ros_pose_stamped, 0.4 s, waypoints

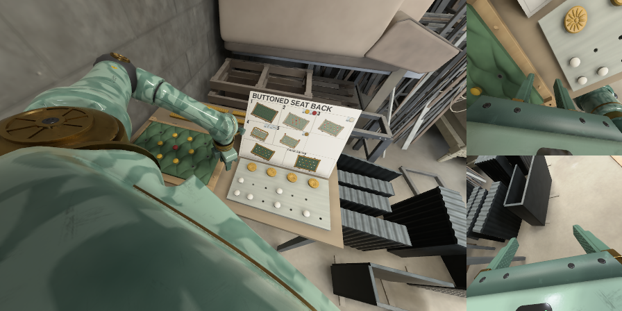R 77 -500 655, 64 -37 -68, -65 -74 -20, 110. L 318 309 941, -1 0 -100, -31 -95 0, 40. Base. Head 43 54. Camera 86 50 1481, 43 40 -81, 68 -73 0
right_pose: {position: {x: 0.0772, y: -0.5004, z: 0.6552}, orientation: {x: 0.841, y: -0.360, z: 0.400, w: 0.049}}
right_gripper: {position: 0.1100}
left_pose: {position: {x: 0.3177, y: 0.3090, z: 0.9408}, orientation: {x: -0.988, y: 0.154, z: 0.003, w: 0.001}}
left_gripper: {position: 0.0400}
base: {forward: 0.0000, left: 0.0000, turn_left: 0.000}
head: {pan: 0.747, tilt: 0.949}

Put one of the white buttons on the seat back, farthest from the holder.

right_pose: {position: {x: 0.0773, y: -0.5006, z: 0.6550}, orientation: {x: 0.841, y: -0.360, z: 0.400, w: 0.049}}
left_pose: {position: {x: 0.3320, y: 0.2351, z: 0.9241}, orientation: {x: -0.988, y: 0.154, z: -0.001, w: -0.001}}
base: {forward: 0.0000, left: 0.0001, turn_left: 0.000}
